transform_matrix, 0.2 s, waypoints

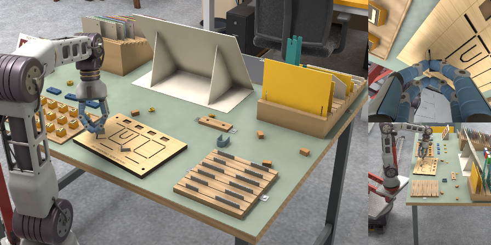R 550 199 900, -12 -25 -96, 90 -45 0, 0, tips 18 -7 146, 18 7 146, -18 6 146, -18 -5 146. Base. Camera 124 -1143 1758, 41 74 -53, 87 -50 -3
matrix: 0.428 0.895 -0.122 0.550 0.861 -0.445 -0.248 0.199 -0.276 0.001 -0.961 0.900; gripper: 0.000; thumb: 0.018 -0.007 0.146; index: 0.018 0.007 0.146; middle: -0.018 0.006 0.146; ring: -0.018 -0.005 0.146
base: 0.000 0.000 0.000

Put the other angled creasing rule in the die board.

matrix: 0.428 0.896 -0.122 0.550 0.861 -0.445 -0.248 0.198 -0.276 0.001 -0.961 0.897; thumb: 0.018 0.001 0.142; index: 0.018 -0.005 0.140; middle: -0.018 -0.007 0.140; ring: -0.018 0.008 0.140
